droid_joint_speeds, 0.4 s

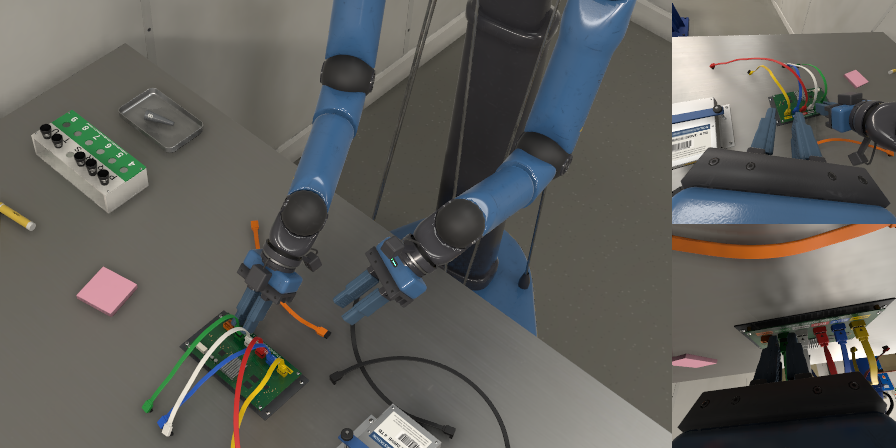R joints -19 20 73 -22 -60 35, 667 -84 40, 62 -12 -77, 17 98 -1, 13. L joints -3 10 105 27 -67 149, 629 93 180, 68 -46 -58, -56 -83 0, 25. Torso joints 747. Camera 1510 569 1589, -55 -32 -77, -54 84 4

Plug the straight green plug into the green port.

[-0.01, 0.00, -0.09, -0.02, 0.08, 0.04, 1.00, 0.00, 0.00, -0.01, 0.00, 0.00, 0.00, 0.74, -0.001]
